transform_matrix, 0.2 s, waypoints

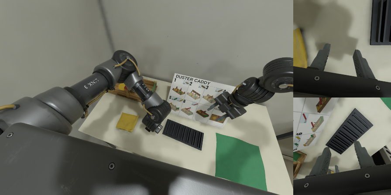R 449 -260 249, 0 18 -98, -75 -65 -12, 50. L 373 43 82, 26 1 -96, -41 -90 -13, 50. Head 14 55. Camera 120 17 754, 56 14 -82, 24 -97 0
right matrix: 0.657 -0.754 -0.002 0.449 -0.741 -0.646 0.183 -0.260 -0.139 -0.119 -0.983 0.249; gripper: 0.050
left matrix: 0.874 -0.407 0.265 0.373 -0.425 -0.905 0.015 0.043 0.234 -0.126 -0.964 0.082; gripper: 0.050
head: 0.243 0.958

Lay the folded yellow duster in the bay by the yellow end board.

right matrix: 0.656 -0.755 -0.001 0.449 -0.742 -0.645 0.183 -0.260 -0.139 -0.119 -0.983 0.249
left matrix: 0.874 -0.408 0.265 0.373 -0.427 -0.904 0.015 0.042 0.234 -0.126 -0.964 0.082
head: 0.258 0.958
